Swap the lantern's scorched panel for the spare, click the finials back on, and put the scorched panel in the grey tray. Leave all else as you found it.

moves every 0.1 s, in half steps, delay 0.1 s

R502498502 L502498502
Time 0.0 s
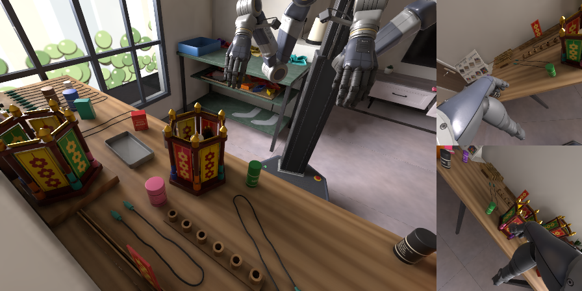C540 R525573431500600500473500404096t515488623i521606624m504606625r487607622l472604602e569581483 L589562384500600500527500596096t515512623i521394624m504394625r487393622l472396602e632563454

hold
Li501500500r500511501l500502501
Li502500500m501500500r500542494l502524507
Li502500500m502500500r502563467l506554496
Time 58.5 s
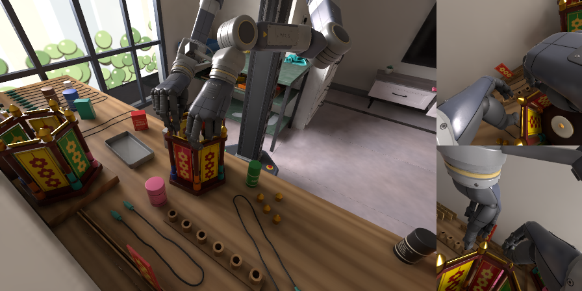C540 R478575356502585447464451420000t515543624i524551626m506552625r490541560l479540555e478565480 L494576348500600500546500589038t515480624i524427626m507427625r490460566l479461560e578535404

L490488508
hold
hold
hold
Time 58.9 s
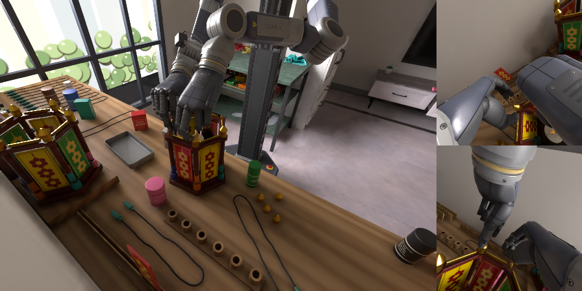C540 R477575356502585447464451420000t515543624i524551626m506552625r490541560l479540555e478566480 L490573349500600500546500589038t515480624i524427626m507427625r490460566l479461560e575533405

hold
hold
R502496504
hold
hold
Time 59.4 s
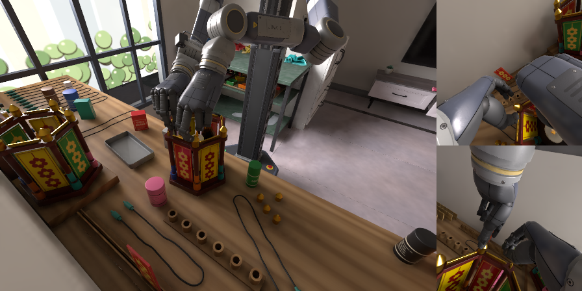C540 R478575356502585447464451420000t515543624i524551626m506552625r490541560l479540555e478566480 L490573349500600500546500589038t515480624i524427626m507427625r490460566l479461560e575533404

hold
R502518502 L500524502t500495500i500506500m500505500
R502534504 L500546502
R500534504 L502540502t500495500i500506500m500505500
R500522502 L502520502t500496500i500506500m500505500
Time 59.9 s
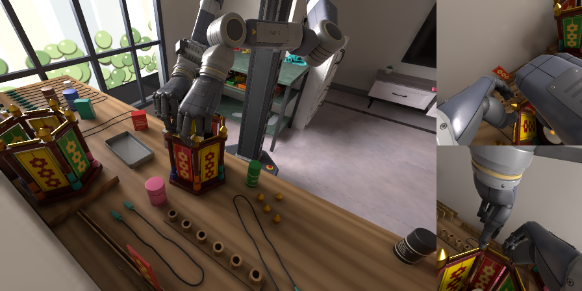C540 R478579356502585447464451420000t515543624i524551626m506552625r490541560l479540555e479566481 L491578349500600500546500589030t515476624i524432626m507430625r490460566l479461560e575536405

R500520502 L502508504t500496500i500506500m500505500
R500526502t501507498i498496498m500496498r500500501l500500501 L500502502t500496500i500506500m500505500
R500530500t501515494i497491496m499492496r499500500l500501500 Lt500496500i500506500m500505500
R498530500502502500500t502521490i496486494m499487494r500500498l500501499 Lt500496500i500501500m500505500
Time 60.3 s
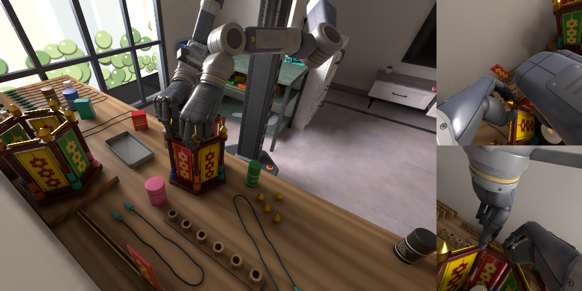C540 R478581357502584446464450421000t516547623i524553626m507553625r490541560l479540555e480567482 L491581350500600500546500589019t515472624i524438626m507436625r490460566l479461560e575537406

R498528500m498488493l500501498 Lt500496500m500505500
Rt501516491i496486494m497488494r500501497l500501498 Lt500495500m500499500
R502518504504500500500t499508495i497490496m498492496l500501498 Lt500491497i499507498m499504498r500500499l500500499
Rt500498500i498494498m502498500r500501497l500501498 Lt501482494i498512497m499509496r500500497l500500497
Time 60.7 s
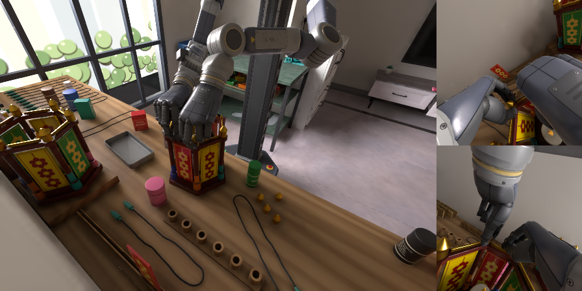C540 R478583356502584445464450422000t515554620i525552626m503551624r490542558l478541553e480567482 L490581349500600500546500589014t515469625i524440626m507440626r490460566l479461560e574537406

Rt500495502i498497499m503500501r500500499l501500500 Lt502475490i498514495m499513494l501500497
Ri498496499m501499500r500499502l501499502 Lt501483494i498509497m500508497r500500497
R502514504t500496502m501498500r500499504l501498503 L502494500m500507497r500500497l501499498
Ri497494498r500499504l501499503 L502488500i498507497r500500497l501500498
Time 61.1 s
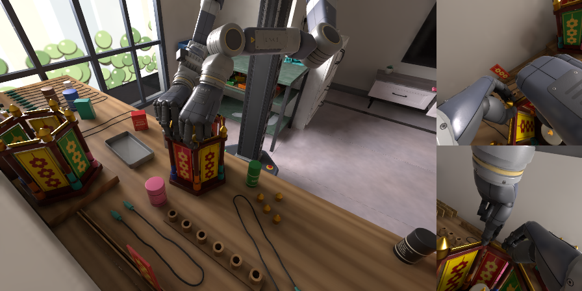C540 R478583356502584446464450421000t516554620i525554626m505551624r490542557l478542552e480568482 L490581349500600500546500589010t516467624i524443625m506441625r490460563l479461557e575537406

L502486500t501482494i498509497m499508496r500500497l500500498
Rl500500501 L500482500t501480492i498511496m499509495r500500497l500500498
Rr500500501 L500478502t501478491i498512495m499511494l500500498e500486494
L502480502t501477491i498512495r500499497l500499498
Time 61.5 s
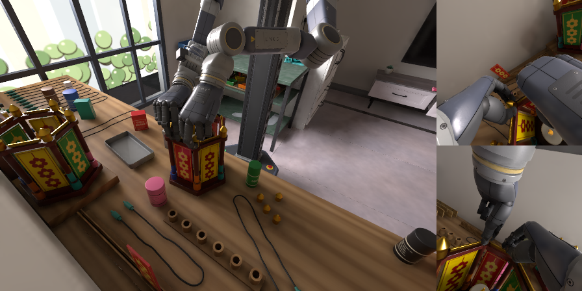C540 R477583356502584446464450421000t516553620i525554627m506551624r490541561l479540555e480568482 L490580349500600500546500589010t516467624i523443626m506441625r490460560l479460554e575537406

L504492502t501481493i498510496m500510496l500499498
L502490502t500485495i498506498m500508497
Rl501499501 L500486502r499499499l500499499
L500484502
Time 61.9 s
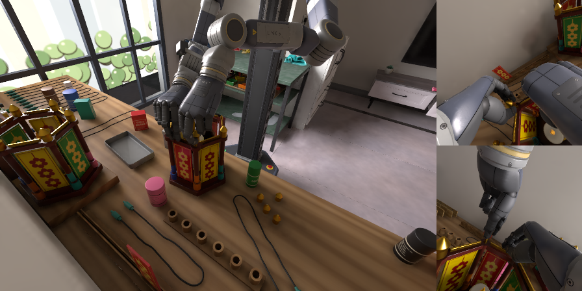C540 R477583356502584446464450421000t516553620i525554627m506551625r490541562l478540555e480568482 L491577349500600500546500589009t515466624i524444625m506441625r491459557l479459552e575535405

Li499508497m500509496r499499499
hold
L502500502
hold
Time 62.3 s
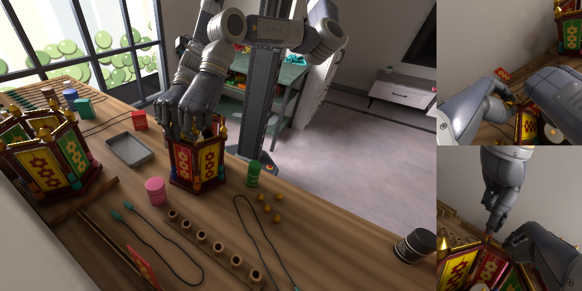C540 R477583356502584446464450421000t516553620i525554627m506551625r490541562l479539556e480568482 L490575349500600500546500589009t515466624i524444625m506440625r490458556l478458551e575534405

hold
hold
L500500500
hold
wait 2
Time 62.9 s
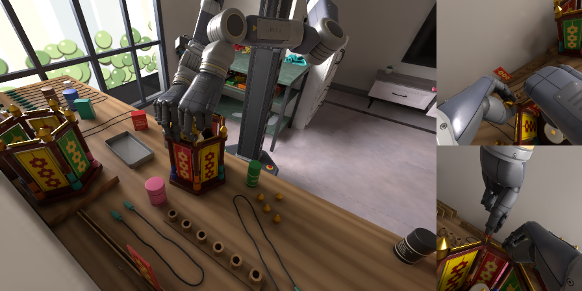C540 R477583356502584446464450421000t516553620i525554627m506551625r490541562l479539556e480568482 L490575349500600500546500589009t515466624i524444625m506440625r490458556l478458551e575534405

R502506504t499495502m500499499 L510490498t500487496i498506498m500508496r500499500
R502498504t499490503i498498498m500502500r500500502l500500501 L524488497t500489496i498505498
R504490504t499484504i499502499m500506501r500499503l500500502 L550512492500502500500t500490497m500507497
R504480504t499483504i500504499m501507501r500499503 L570542491500504500500t500490497i499504498m500506497
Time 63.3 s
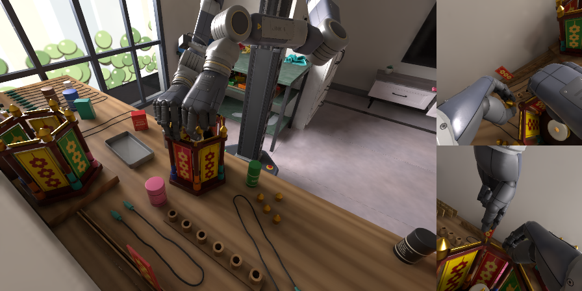C540 R477583356502584446464451421000t516552620i524555626m506551624r490541563l479539557e480568482 L494574348500600500546500589010t515467624i524444625m506441625r490457556l478458551e577534404

R502472502i499503499r500500502l500500502 L583556488e568538509
R502470502t499489503i499502500 L585558488500502500500t500491497i499504499m501505498
R500472502r500500501 L583558488500504500500
R502476504500498500500t500499500 L581558487i499504499m500505498
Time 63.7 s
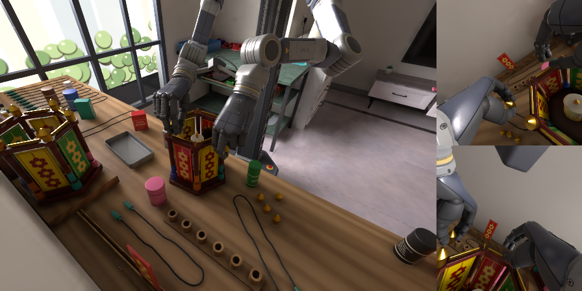C540 R478578356502585447464451421008t515536624i523558625m507558625r490540566l478539559e479567481 L512586345500600500548500588010t515467624i524443625m506440625r490457556l478458551e591542406

R515484513504492496500 L581558487500502500500t500492498
R533494523508486492500 L581558487500502500500e549526524
R549498532510478490500 L581556489500504500500
R558498537512474489500 L583556488
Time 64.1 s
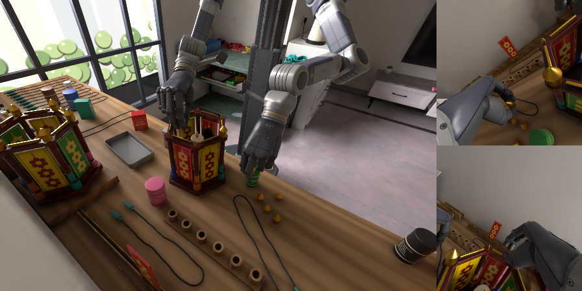C540 R483575359509587451468456416008t515535624i523559626m507558625r490540566l478539559e478566481 L529599341500600500550500586011t515467624i524443625m506440625r490457556l478458551e604550412

R560498539515474487500 L583558488500502500500
R562500539515474487500 L581558487500502500500
R560500539515474487500 L581558487500502500500
R558498537515474487500 L579558487500502500500e523508517
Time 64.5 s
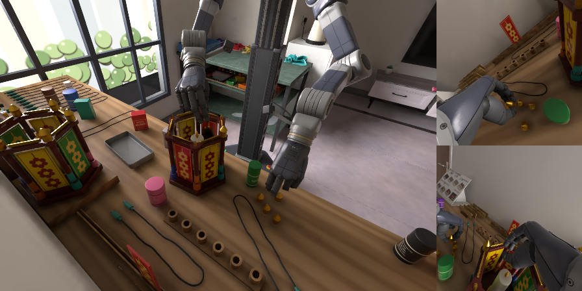C540 R497575368526589463482467407008t515535624i523559626m507558625r490540566l478539559e476567483 L547612338500600500552500585011t515467624i524443625m506440625r490457556l478458551e612555418

R549498530512478489500 L560558491
R535498524508482492500 L540558496t501492498
R519500513504490496500 L518552501500502500500t501491497
R504498506 L504542502
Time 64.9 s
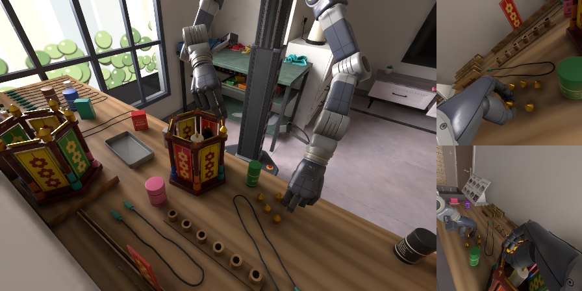C540 R507575373537590475494475403008t515535624i523559626m507558625r490540566l478539559e476566483 L559625336499600501553500585011t515467624i524443625m506440625r490457556l478458551e615558422

L498522502t501492498
hold
L500500504
R500500502
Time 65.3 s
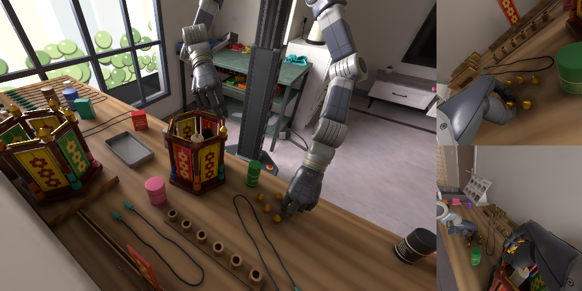C540 R508575374537589475494475403008t515535624i523559626m507558625r490540566l478539559e476566483 L559629336499600500553500584010t515467624i524444625m506441625r490457556l478458551e613559422

Lt501491497
Lt501489497i499505498
Rt500504500i500494500m500495500 Lt500495499i499502499m500503499
Lt500501500i500499500m500501500
Rt500504500i500494499m500495500 Lt500502500i500498500m500498500
Rt500504500i500496499m500496500 Lt500503500i500497500m500497500
